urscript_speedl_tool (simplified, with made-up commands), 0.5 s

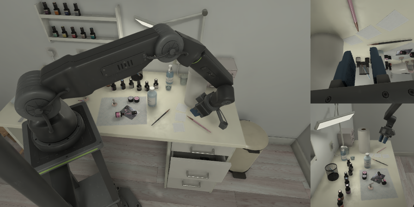R 185 608 569, -35 84 41, -69 7 -72, 28. Camera 704, 0 71 71, 100 0 0

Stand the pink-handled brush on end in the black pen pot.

speedl(in_tool([0.136, -0.013, 0.000, -0.07, 0.39, 0.12]), a=5)
rq_move(179)
